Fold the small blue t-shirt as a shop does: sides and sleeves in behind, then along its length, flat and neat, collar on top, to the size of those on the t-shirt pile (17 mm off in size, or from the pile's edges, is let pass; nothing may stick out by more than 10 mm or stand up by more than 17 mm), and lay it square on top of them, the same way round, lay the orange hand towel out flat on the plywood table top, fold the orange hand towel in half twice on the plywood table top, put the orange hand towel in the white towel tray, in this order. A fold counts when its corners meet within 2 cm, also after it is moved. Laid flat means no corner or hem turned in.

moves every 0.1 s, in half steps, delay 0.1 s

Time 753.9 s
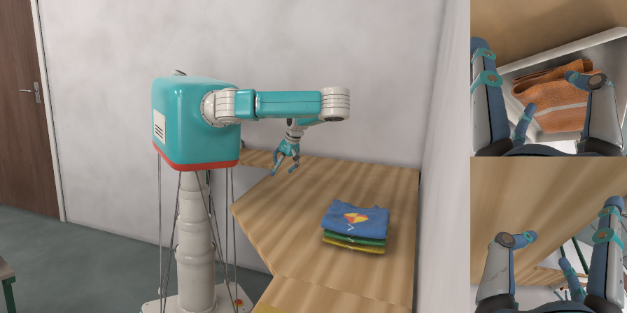C516 R549619616482593533422466552048t500469623i590500614m500531623r404500609e574544532 L489630751494599513504513401058t500536623i593500612m500466623r407500612e427547752

L493498488502478500500t500495500m500505500
L491498485502476500500t500495500m500505500
L491498485502476498500t500495500m500505500
L491496485502476498500t500495500m500505500
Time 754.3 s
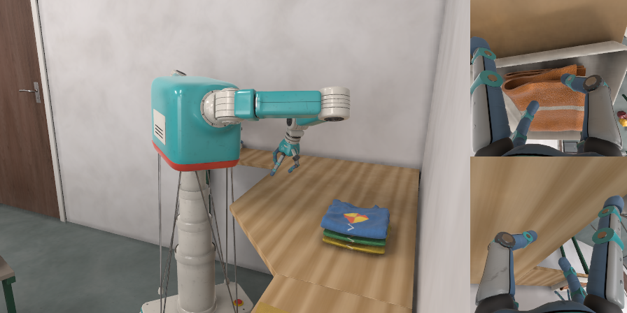C516 R549619616482593533422466552048t500469623i590500614m500531623r404500609e574544532 L488630748492599513521515403046t500530623i593500612m500471623r407500612e427547752

L493496488500480500500t500495500m500505500
L494500492500486500500t500498499m500503499
L496506496500492500500t500492497i502500498m500511496r498500498
L496512498498496500500t500497499i503500497m500504499r497500497
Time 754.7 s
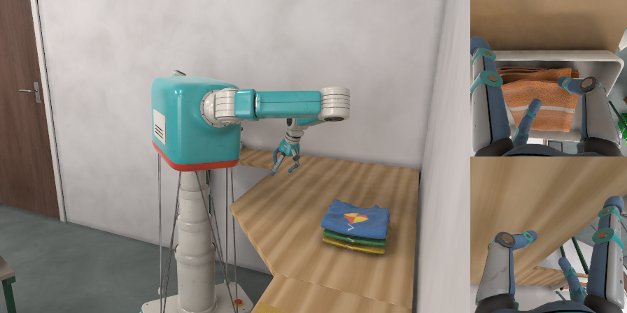C516 R549619616482593533422466552048t500469623i590500614m500531623r404500609e574544532 L487630746491599513531515406037t500526623i593500612m500476623r407500612e426547752

L498514500496500500500t500494498i502500498m500508497r498500499
L498516500t500503502i503500497m500495502r497500497
L500516500496500498500r497500497
L500514502r497500497
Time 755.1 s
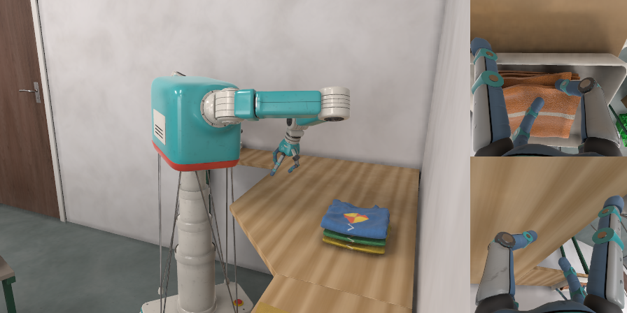C516 R549619616482593533422466552048t500469623i590500614m500531623r404500609e574544532 L486635746491599510532512406032t500524623i591500613m500478622r406500611e427549752

L498506502
hold
hold
L500500500496510498500t500502500m500497501
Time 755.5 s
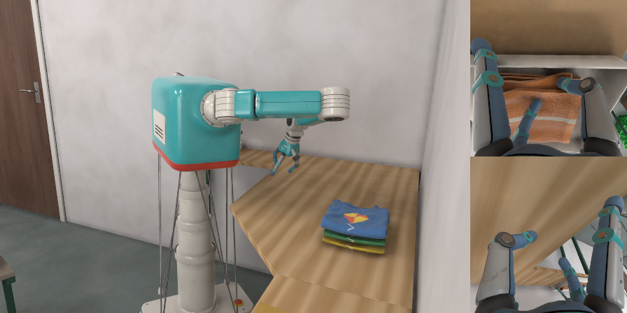C516 R549619616482593533422466552048t500469623i590500614m500531623r404500609e574544532 L486636746491599509532512406035t500525623i591500613m500476623r404500609e427550752

L502500502494518498500t500503500
L502498504494520500500
L504498502498520500500t500504500m500496500
L504498502500518500500t500504500m500496500
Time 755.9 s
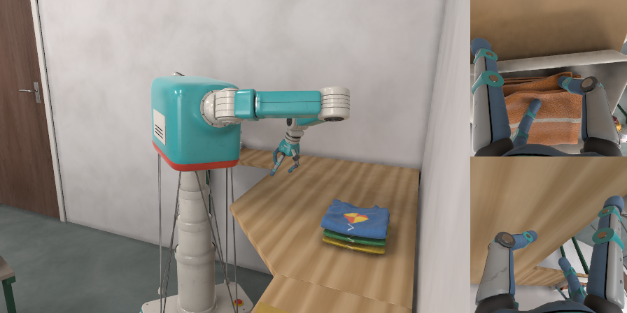C516 R549619616482593533422466552048t500469623i590500614m500531623r404500609e574544532 L487636747493600507519508402040t500527623i591500613m500474623r404500609e426549752

L502498502500516500500t500504500m500495500
L502498502500516500500m500495500
L502498502500516500500t500504501m500495501
L502498502498516500500m500495501
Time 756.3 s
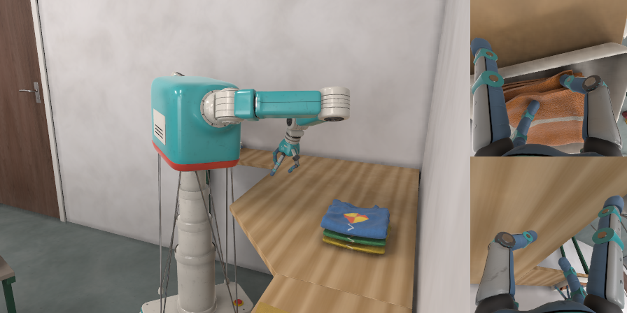C516 R549619616482593533422466552048t500469623i590500614m500531623r404500609e574544532 L488636747494600508508508401046t500530623i591500613m500470623r404500609e426549752

L502498502498514500500t500504501m500495501
L502498502500512500500m500496500
L502498502500514500500t500504500m500496500
L502498502500514500500t500504500
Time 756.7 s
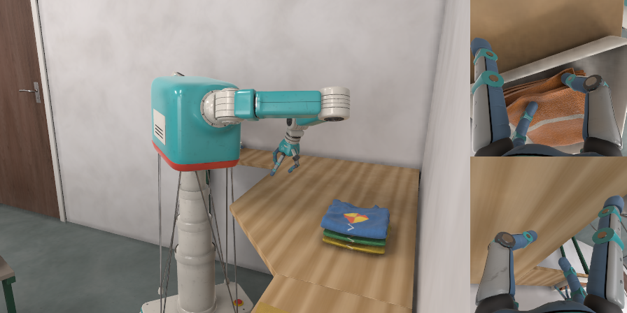C516 R549619616482593533422466552048t500469623i590500614m500531623r404500609e574544532 L488636748495600508498507400053t500533623i591500613m500466623r404500609e427549752

L502498502500512500500
Lt500500499i505500496m500500499
Lt500494499i504500496m500507499r501500501
Lt500489497i501500499m500514496r504500503
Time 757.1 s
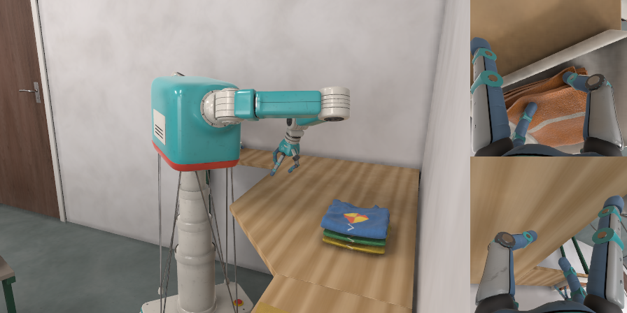C516 R549619616482593533422466552048t500469623i590500614m500531623r404500609e574544532 L489636748496600508491507401056t500535623i593500612m500466623r404500609e427549752

Lt500485496i497500503m500520494r505500504
Li495500504m500516495r505500504
Lt500495500i495500504m500506499r505500504
Li494500504m500499502r505500504
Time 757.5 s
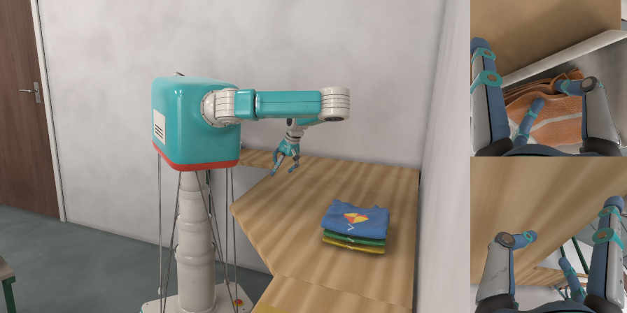C516 R549619616482593533422466552048t500469623i590500614m500531623r404500609e574544532 L489636748496600508491507401024t500520619i590500614m500483618r409500612e427549752

Lt500502502i498500501m500496503r506500504
L500498500i501500499m500496503r506500504
Lt500501501i505500496r503500502
Li507500495m500497502r499500500
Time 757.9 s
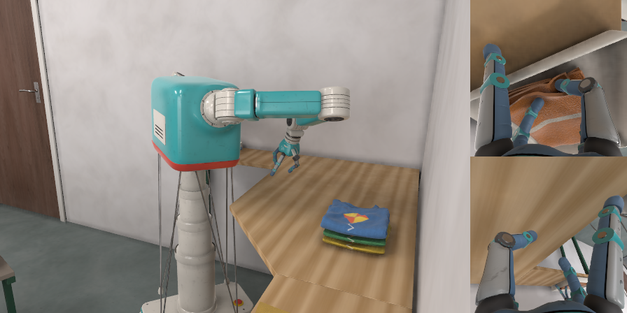C516 R549619616482593533422466552048t500469623i590500614m500531623r404500609e574544532 L489636748496600508491507401028t500521621i583500619m500480621r415500617e427550752

Lt500501501i508500494r496500498
L498498500t500502501i509500494m500497501r496500497
L498498500498496500500t500505501i506500495m500494501r495500496
L498498500498494500500t500507501i503500497m500492501
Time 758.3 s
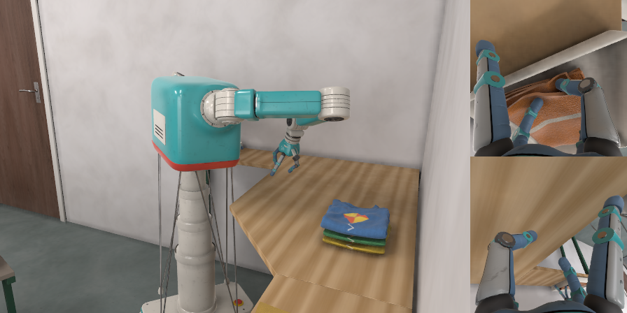C516 R549619616482593533422466552048t500469623i590500614m500531623r404500609e574544532 L489636748495600507492507401032t500523622i590500613m500478622r412500615e427550752

L498498502t500513501i506500495m500486501r494500495
Lt500507501m500491501r495500496
L500498502498502500500t500511500m500487500
L500498504t500508500m500490500r496500497
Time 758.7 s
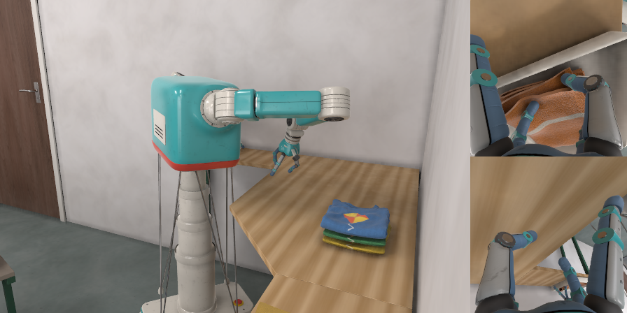C516 R549619616482593533422466552048t500469623i590500614m500531623r404500609e574544532 L489636748495600507493506400050t500532623i596500609m500469623r410500614e427549752

L500498504500504500500t500510500m500488500
L500498502t500508500m500490500
Lm500492500r497500497
L500498502500502500500t500504500m500493500r497500497
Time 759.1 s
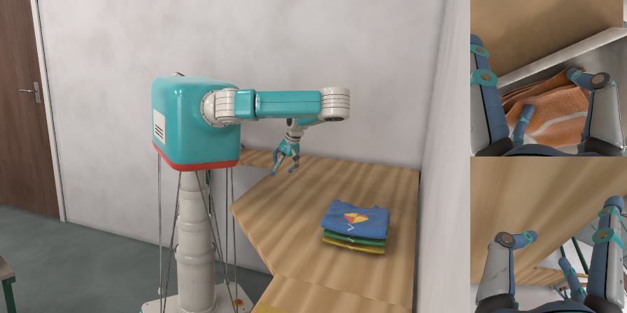C516 R549619616482593533422466552048t500469623i590500614m500531623r404500609e574544532 L489636749495600506491506401073t500544623i597500608m500457623r407500611e427549752

Lt500498500m500501500r497500497
Lt500492499i498500502m500512499r498500498
L500498500t500485498i496500504m500521497r501500500
L500496500t500486497i493500505m500520496r503500502
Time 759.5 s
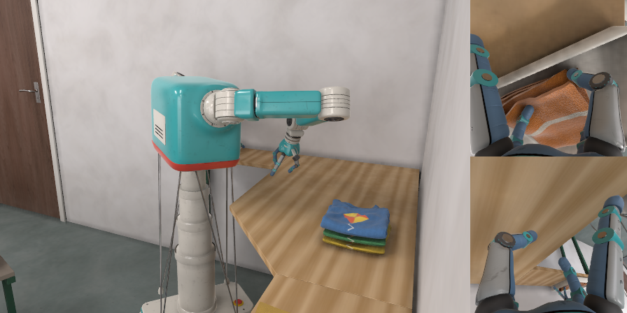C516 R549619616482593533422466552048t500469623i590500614m500531623r404500609e574544532 L489636749495600506490506401066t500540623i596500609m500461622r408500612e427549752

L500488500t500491499i494500505m500512498r504500503
L500478500t500497500
L498470500t500505501i501500499m500494502r498500498
L498466500t500508502i504500496m500489503r493500495
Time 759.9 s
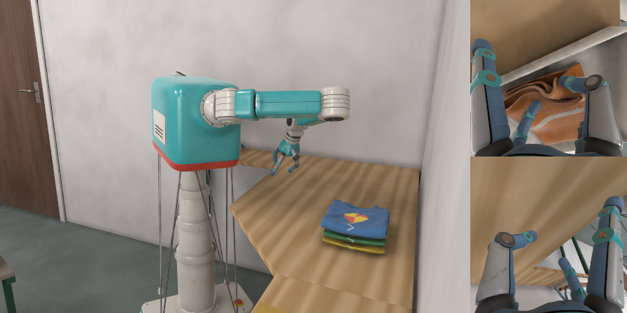C516 R549619616482593533422466552048t500469623i590500614m500531623r404500609e574544532 L489633749495600506490506401040t500529621i590500614m500475620r415500617e427548752

L498466498t500516502i505500495m500479503r488500490
L500468500t500507502i506500495m500490502r489500491
L500472500t500510500m500488500r493500494
L498480500m500493500r497500497
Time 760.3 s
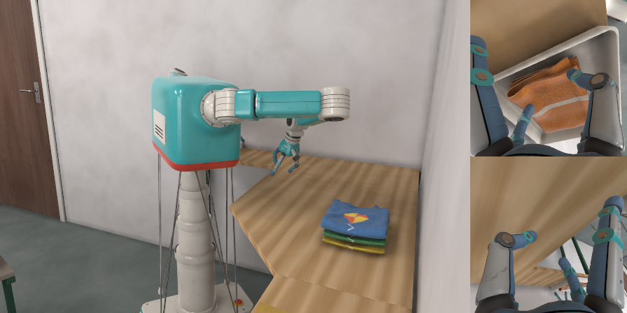C516 R549619616482593533422466552048t500469623i590500614m500531623r404500609e574544532 L489627749496600506490506401069t500542624i595500609m500460623r406500611e425544752

L498490500r498500498
Lr498500498
hold
Lr497500497
L498498498500502500500t500498500m500502500r498500498
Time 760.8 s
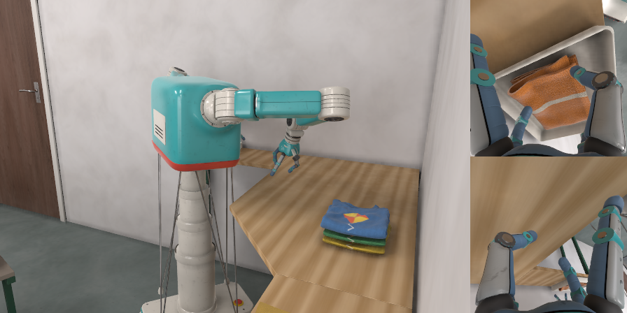C516 R549619616482593533422466552048t500469623i590500614m500531623r404500609e574544532 L489625750495600506490506401080t500547623i597500608m500453623r406500610e425543752

L498498496t500493500i498500502m500510499r499500499
L500500494500504500500t500495500i499500500m500505500r498500498
L500502492500506502500t500498500
L499504490502508502500t500490499i499500501m500513498r499500499
